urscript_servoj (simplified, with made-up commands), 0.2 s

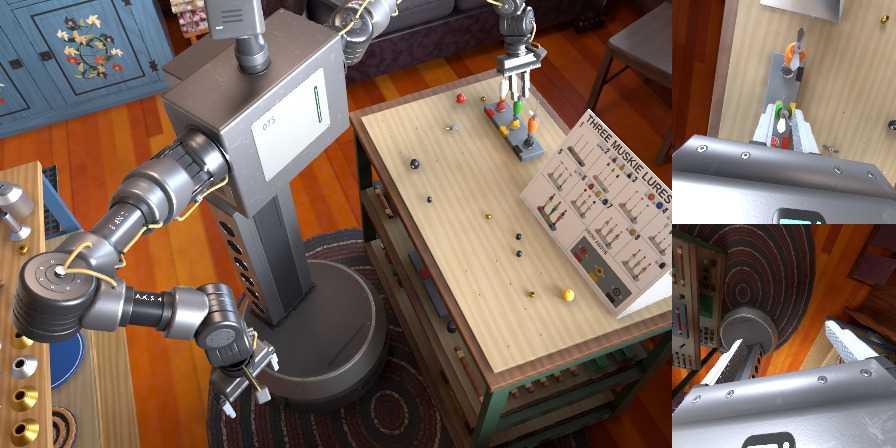R joints -40 123 21 131 -56 3 149, 366 -430 241, 0 0 -100, 0 -100 0, 110. L joints 63 99 -89 89 -47 19 -128, 330 680 159, 32 -21 -93, -53 -85 0, 24. Torso joints 806. Base. Camera 857 -604 1355, -44 41 -80, 76 64 -9
right: servoj([-0.7066, 2.1383, 0.3602, 2.2878, -0.9805, 0.0576, 2.6047])
right: rq_move(0)
left: servoj([1.0989, 1.7319, -1.5606, 1.5450, -0.8154, 0.3387, -2.2361])
left: rq_move(200)
set_torso([0.806])
set_base([0.000, 0.000, 0.0000])

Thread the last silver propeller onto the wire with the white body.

left: servoj([1.1031, 1.7471, -1.5337, 1.5552, -0.8472, 0.3413, -2.2407])
